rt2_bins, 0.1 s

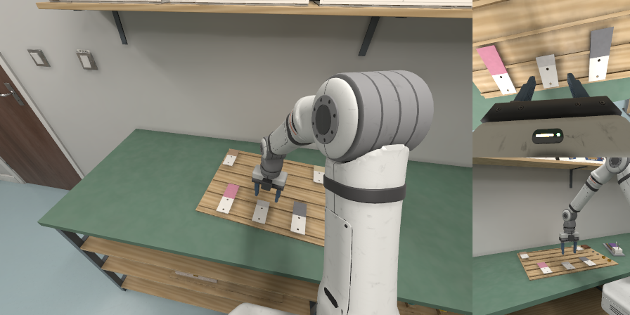R 502 149 102, 0 0 -100, -20 -98 0, 65. Base. Camera 7 166 698, 75 15 -65, 19 -98 0

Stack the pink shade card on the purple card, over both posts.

0 127 149 125 128 128 131 105 128 128 128
